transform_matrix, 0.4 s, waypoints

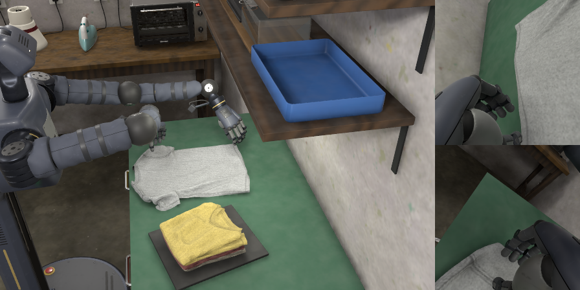R 438 191 860, 0 0 -100, 16 99 0, 31, tips 15 24 124, 21 70 125, 4 70 125, -12 70 122, -27 73 109. L 753 159 855, 26 3 -97, -32 95 -5, 29, tips 15 -25 124, 21 -69 125, 4 -69 126, -13 -69 122, -28 -71 109. Base. Camera 387 -1309 1856, 17 81 -56, 98 -22 -2
right matrix: -0.987 0.160 0.000 0.438 0.160 0.987 -0.001 0.191 -0.001 -0.001 -1.000 0.860; gripper: 0.031; thumb: 0.015 0.024 0.124; index: 0.021 0.070 0.125; middle: 0.004 0.070 0.125; ring: -0.012 0.070 0.122; little: -0.027 0.073 0.109
left matrix: -0.912 -0.318 0.258 0.753 -0.321 0.947 0.032 0.159 -0.255 -0.054 -0.966 0.855; gripper: 0.029; thumb: 0.015 -0.025 0.124; index: 0.021 -0.069 0.125; middle: 0.004 -0.069 0.126; ring: -0.013 -0.069 0.122; little: -0.028 -0.071 0.109
base: 0.000 0.000 0.000

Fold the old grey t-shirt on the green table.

right matrix: -0.987 0.161 0.003 0.449 0.161 0.987 0.002 0.224 -0.003 0.002 -1.000 0.845; middle: 0.004 0.069 0.125
left matrix: -0.925 -0.247 0.288 0.758 -0.251 0.968 0.021 0.182 -0.284 -0.053 -0.957 0.837; thumb: 0.015 -0.025 0.125; index: 0.021 -0.069 0.126; ring: -0.013 -0.069 0.121
